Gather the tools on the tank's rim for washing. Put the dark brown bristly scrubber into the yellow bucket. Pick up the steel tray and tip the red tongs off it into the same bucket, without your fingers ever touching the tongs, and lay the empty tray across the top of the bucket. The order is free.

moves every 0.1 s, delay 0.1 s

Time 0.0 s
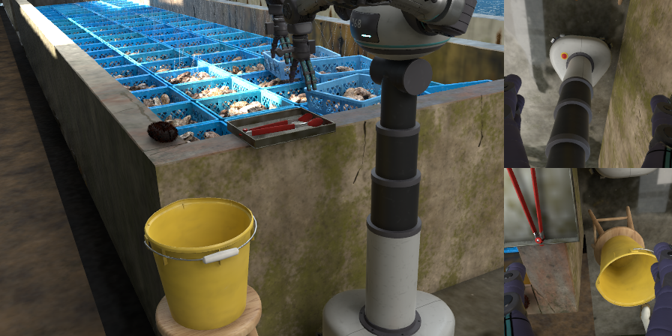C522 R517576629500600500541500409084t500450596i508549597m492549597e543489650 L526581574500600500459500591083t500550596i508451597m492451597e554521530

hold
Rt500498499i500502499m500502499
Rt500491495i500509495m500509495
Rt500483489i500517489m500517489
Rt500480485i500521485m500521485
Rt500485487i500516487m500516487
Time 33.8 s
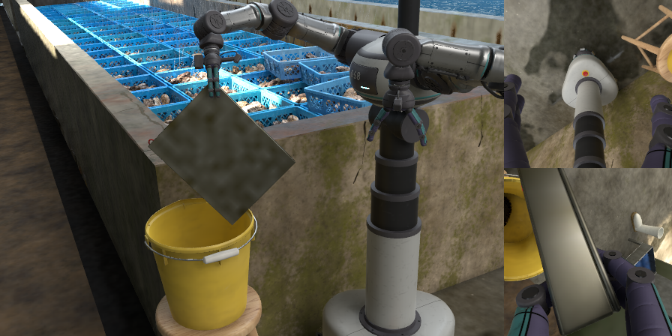C522 R473582561503581442504442419000t500496595i508504597m492504597e515549621 L563591493500600500407500536083t500550596i508451597m492451597e617563494

R493507514486498499500
R493508514485498499500
R494509515485498498500
R494510517486498498500
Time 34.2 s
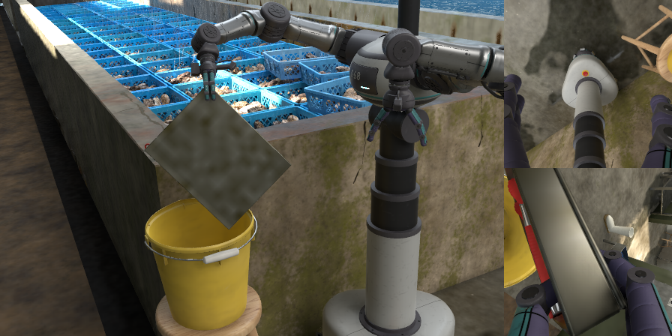C522 R470585566505567426505426433000t500496595i508505597m492504597e511553633 L563591493500600500407500536083t500550596i508451597m492451597e617563494

R494511517486498498500
R494512518485498498500
R495513520485498498500
R495513521485498498500
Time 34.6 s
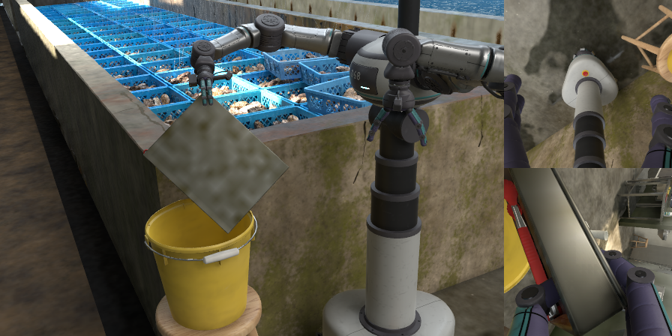C522 R468591573509550414505413450000t500495595i508505597m492504597e509562642 L563591493500600500407500536083t500550596i508451597m492451597e617563494

R495514521485498498500
R495515522485498498500
R496514520487498498500
R497511517490498498500
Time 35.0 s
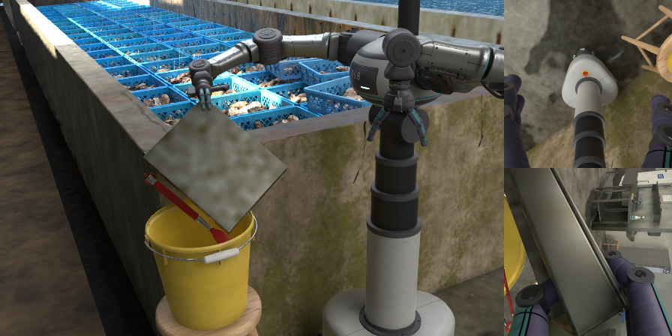C522 R466597583513530406504405470000t500496595i508505597m492505597e509572648 L563591493500600500407500536083t500550596i508451597m492451597e617563494

R499506510494499499500
hold
hold
hold
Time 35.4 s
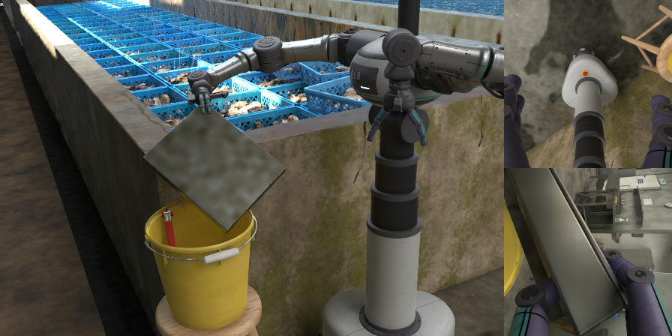C522 R465600587514522404504402478000t500495595i508504597m492504597e509577648 L563591493500600500407500536083t500550596i508451597m492451597e617563494

R501499500498500499500
hold
hold
R509490508502496501500
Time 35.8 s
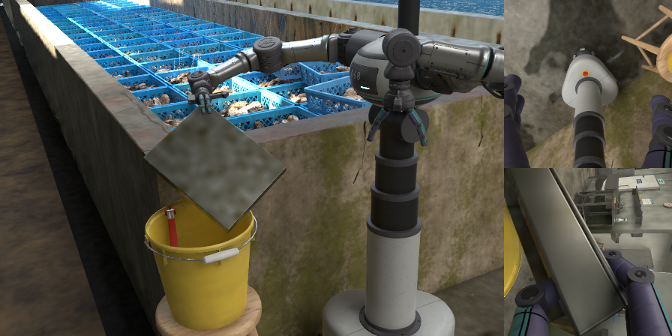C522 R465600587515521403503402479000t500495595i508504597m492504597e509577648 L563591493500600500407500536083t500550596i508451597m492451597e617563494

R520482517505491501500
R528476524507488502500
R531473527509486503500e512480530
R532474527510486504500
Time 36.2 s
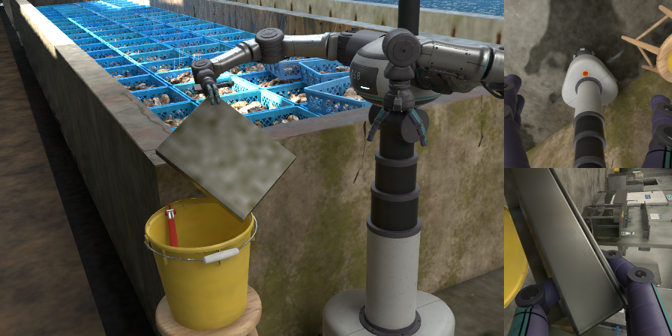C522 R473594593525529408508404472000t500495595i508504597m492505597e511570657 L563591493500600500407500536083t500550596i508451597m492451597e617563494

R531475526511486505500
R530477524511486506500
R528479522511486506500
R525481520511487507500
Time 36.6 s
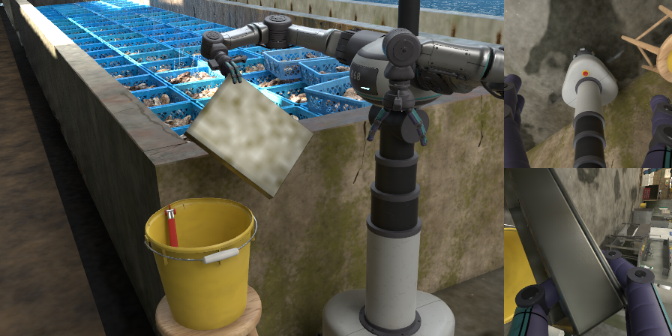C522 R487584604540547421522412459000t500496595i508504597m492504597e517563667 L563591493500600500407500536083t500550596i508451597m492451597e617563494

R523482518511488508500
R521484515511488509500
R519486512511489509500
R517487509511490510500
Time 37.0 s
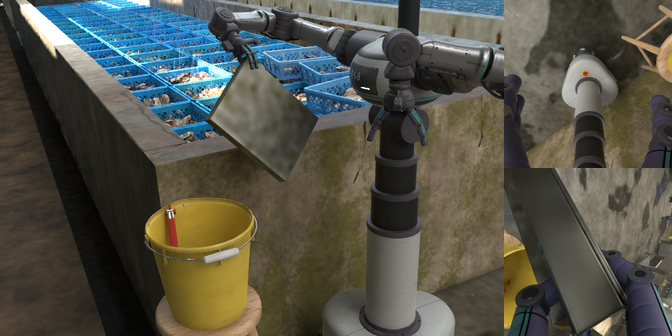C522 R498577612547565440541424449000t500496595i508504597m492504597e522557671 L563591493500600500407500536083t500550596i508451597m492451597e617563494

R515488506510490511500
R512489503510490511500
R510490500511491512500
R508491497511491513500
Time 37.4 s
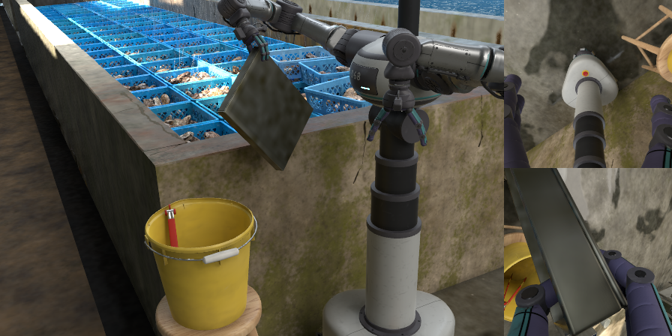C522 R504572615543581460560441445000t500496595i508504597m492504597e523552671 L563591493500600500407500536083t500550596i508451597m492451597e617563494

R507492494510492513500
R505492490510492514500
R503492487510493515500
R502493485509493515500
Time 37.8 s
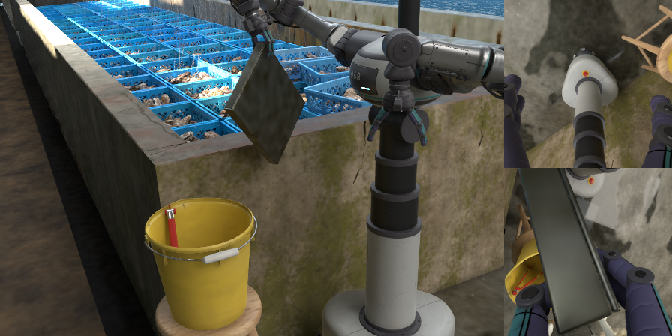C522 R507569613529593479576464446000t500496595i508504597m492504597e524545666 L563591493500600500407500536083t500550596i508451597m492451597e617563494

R501493484508493515500
R500492483508493515500e500486480
R499493482508494515500
R498494482508494516500
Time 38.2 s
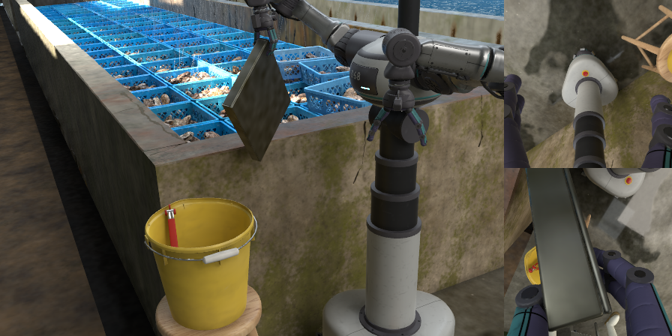C522 R507567606508600495587490451000t500495595i508504597m492504597e524538657 L563591493500600500407500536083t500550596i508451597m492451597e617563494

R497494482507493517500
R496494481507493517500
R496495481507493517500
R496496480506493517500
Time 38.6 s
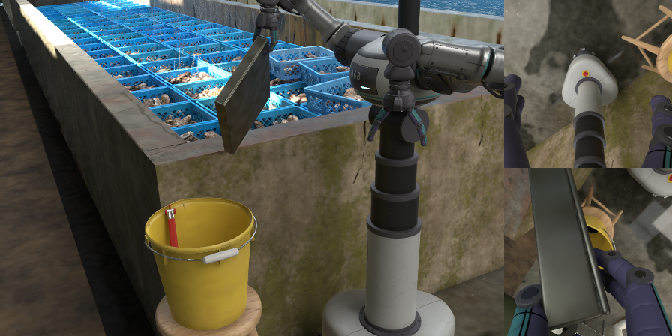C522 R504565598484598507590517461000t500495595i508504597m492504597e525533648 L563591493500600500407500536083t500550596i508451597m492451597e617563494

R496497480505494517500
R495499480505494517500i500473477m500474479
R495501479505493518500
R496503479505493518500
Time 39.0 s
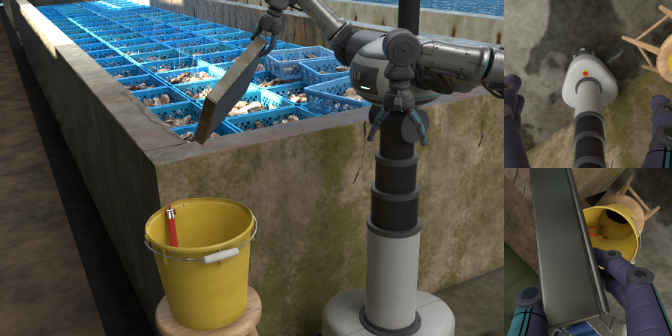C522 R502564589460591513586542472000t500495595i508504597m492504597e527529638 L563591493500600500407500536083t500550596i508451597m492451597e617563494

R496505479504493518500e504499480
R497508479503493518500
R497511479503493518500
R498515479503493518500
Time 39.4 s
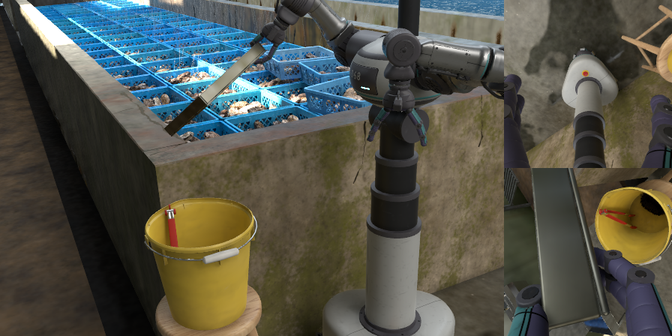C522 R499567580437576513575565485000t500496595i508505597m492505597e529528629 L563591493500600500407500536083t500550596i508451597m492451597e617563494

R498518480502492519500
R499520480501492519500
R501521480501493519500t500521486i500471476m500472478e504509471
R502522479500493519500
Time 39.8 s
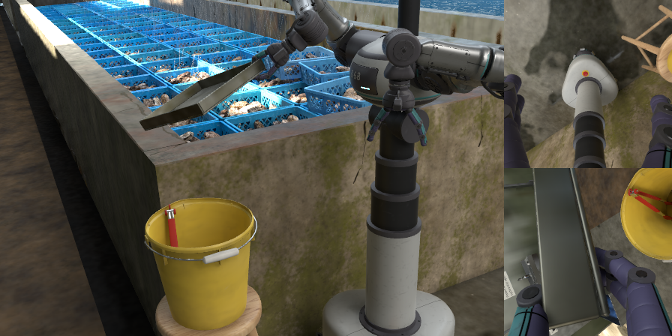C522 R497574570418557507556582495000t500496595i508505597m492505597e531529619 L563591493500600500407500536083t500550596i508451597m492451597e617563494

R503522479500493519500
R505521480500493518500
R506521481499494517500
R504519486499496514500e501522476
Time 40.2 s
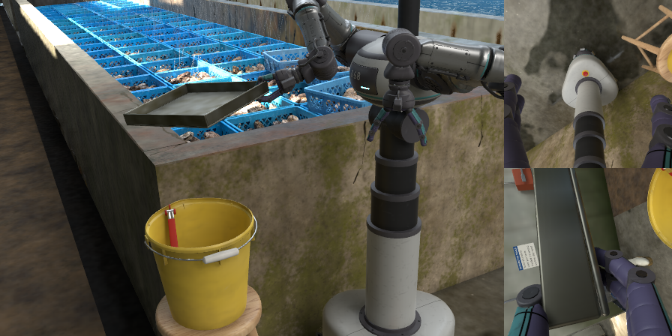C522 R498584561406533499533594501000t500496595i508505597m492505597e533535605 L563591493500600500407500536083t500550596i508451597m492451597e617563494

R503515492499498510500e494522486
R502508497499499506500
hold
R500499500500500503500 L501499500
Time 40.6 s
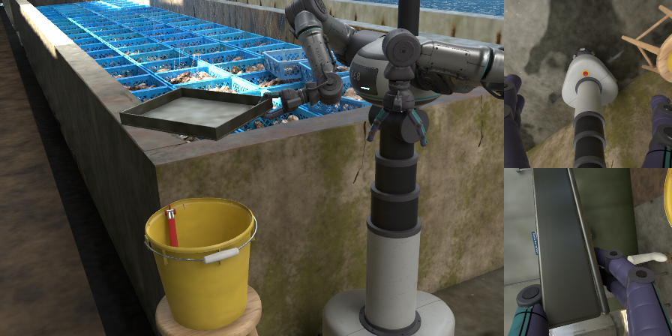C522 R499591556402520494520598501000t500496594i508505597m492506597e532543598 L563591493500600500407500536083t500550596i508451597m492451597e617563494

hold
hold
hold
hold
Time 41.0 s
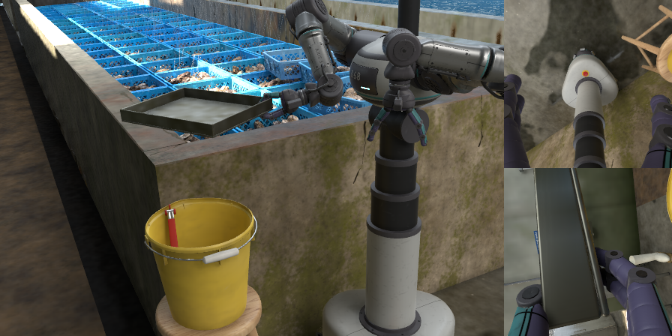C522 R499591556402519494519598501000t500496594i508505597m492505597e532544597 L563591493500600500407500536083t500550596i508451597m492451597e617563494

R500498501
hold
hold
hold
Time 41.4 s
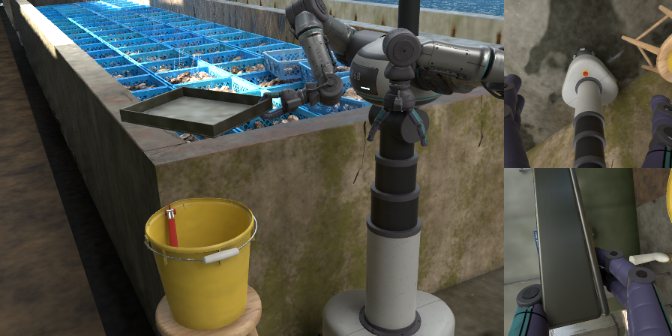C522 R499591557402519494519598501000t500496594i508505597m492505597e532543598 L564591493500600500407500536083t500550596i508451597m492451597e617563494

R500500500i500471475 L500501500
R500503500e499504500 L500504500e500505500
R500508501e499509500 L501508501e500510500
R500513501e500514500 L501513501e500514500
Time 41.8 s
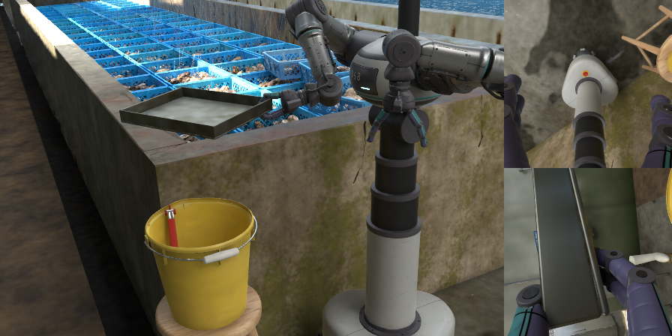C522 R499592556402519494519598501000t500496594i508505597m492505597e532544598 L563592493500600500407500536083t500550596i508451597m492451597e617563494

R500517500e501518500 L500517500e500517500
R500520500e501521499 L500521500e500521500
R501524500e501523498 L500525500e500523500
R501525500e501524497 L500526500e501523500
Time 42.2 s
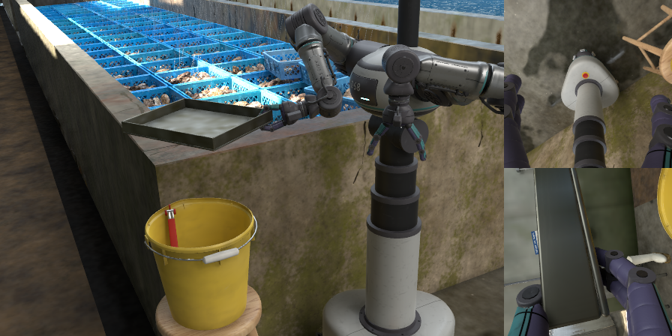C522 R498600557402519494519598501000t500496594i508505597m492505597e532552598 L563600493500600500407500536083t500550596i508451597m492451597e617571494

R500521500e501521499 L501522501e500521500
R500518500e501519500 L501519501e500520500
R500519501e501520500 L500519500e500520500
R500520500e501521500 L500521500e500521500
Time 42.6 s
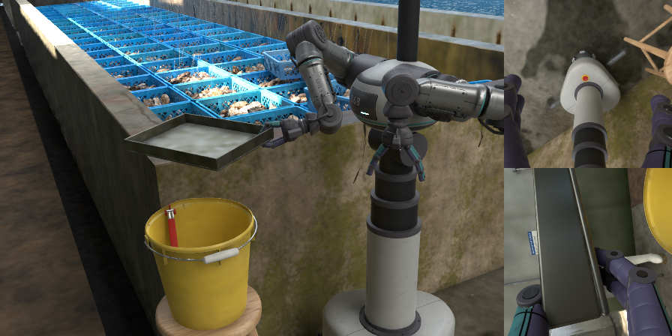C522 R498610557402519494519598501000t500496594i508505597m492505597e532562597 L564610493500600500407500536083t500550596i508451597m492451597e618581494

R501520500e501521500 L500521500e500522500
R501520500e501521500 L501521500e500522500
R500521500e500521500 L501521500e500522500
R500519500e500520500 L500520501e500521500
